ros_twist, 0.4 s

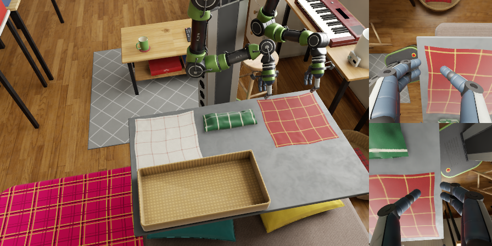R 303 -11 64, 0 0 -100, -94 35 0, 38, tips 0 -28 145, 12 27 147, -12 27 147. L 386 213 64, 0 0 -100, 91 -41 0, 38, tips 0 28 145, 12 -27 147, -12 -27 147. Base. Camera 1045 -811 1115, -57 27 -78, 48 88 -5

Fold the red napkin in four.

right_twist: {linear: {x: 0.018, y: 0.014, z: -0.087}, angular: {x: 0.00, y: 0.00, z: 0.00}}
right_gripper: {position: 0.038}
right_thumb: {thumb_x: 0.000, thumb_y: 0.000, thumb_z: 0.000}
right_index: {index_x: 0.000, index_y: 0.000, index_z: 0.000}
right_middle: {middle_x: 0.000, middle_y: 0.000, middle_z: 0.000}
left_twist: {linear: {x: 0.006, y: -0.009, z: -0.089}, angular: {x: 0.00, y: 0.00, z: 0.00}}
left_gripper: {position: 0.038}
left_thumb: {thumb_x: 0.000, thumb_y: 0.000, thumb_z: 0.000}
left_index: {index_x: 0.000, index_y: 0.000, index_z: 0.000}
left_middle: {middle_x: 0.000, middle_y: 0.000, middle_z: 0.000}
cmd_vel: {linear: {x: 0.000, y: 0.000}, angular: {z: 0.000}}
